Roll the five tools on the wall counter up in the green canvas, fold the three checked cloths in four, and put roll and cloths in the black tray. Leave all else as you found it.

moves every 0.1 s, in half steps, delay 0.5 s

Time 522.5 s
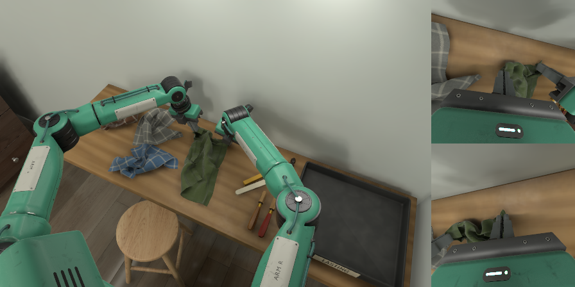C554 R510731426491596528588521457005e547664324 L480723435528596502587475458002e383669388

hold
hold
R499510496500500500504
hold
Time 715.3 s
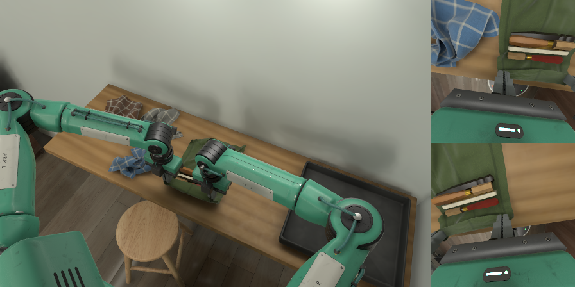C554 R496718362499600496590499456002e570648308 L460717378498600496590500456003e369644384

R516500528487500507500 L515500531487500507500e536504506
R512498521491500503500 L512498523491500505500
R509500514492500503500 L507498514493500505500
R505498507 L505498507
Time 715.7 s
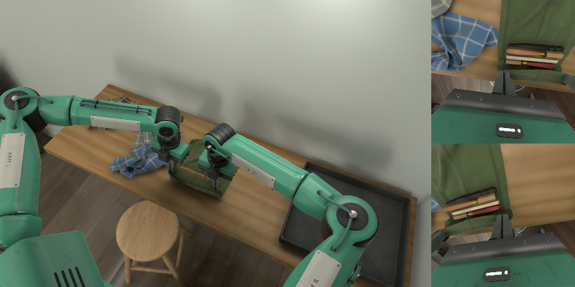C554 R499714370495599488590499457002e568648310 L463713385494599488590500456003e374643385

hold
hold
hold
R504500501496500501500 L501502502498498501500
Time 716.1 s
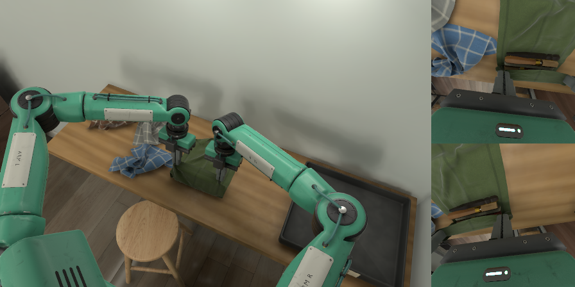C554 R502714376491597479590499457002e564651313 L466713391490597479590500456003e381644386

R506504506493500505500 L505506507492498503500
R508512510489502506500 L507512513487500507500
R509516514486500507500 L507516514486502507500
R508516512484500508500 L507518514484500508500
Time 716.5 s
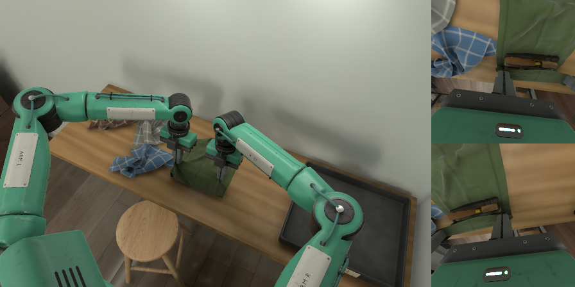C554 R503714376490597478590499457002e563652313 L467714392489597478590501456003e382644386

R508516510484500508500 L507520513484500510500
R507518508484500508500 L506522511484500510500
R506518506484500508500 L505524509484500508500
R504516505485500505500 L505522507486500507500
